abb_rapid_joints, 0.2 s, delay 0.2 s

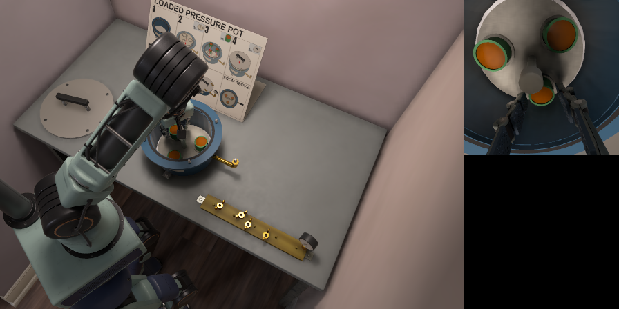R joints 13 43 41 128 -53 17 -15, 381 211 59, 3 25 -97, -99 11 0, 54. Torso joints 402. Camera 124 -408 1072, 30 37 -88, 78 -62 0
MoveAbsJ [13.1,43.3,40.7,127.6,-52.6,17.2,-15.4], vmax, fine, tool0;
g_MoveTo 53.6;
Set_torso [402.4];

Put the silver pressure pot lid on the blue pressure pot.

MoveAbsJ [25.9,36.0,58.2,127.9,-39.8,29.2,-23.1], vmax, fine, tool0;
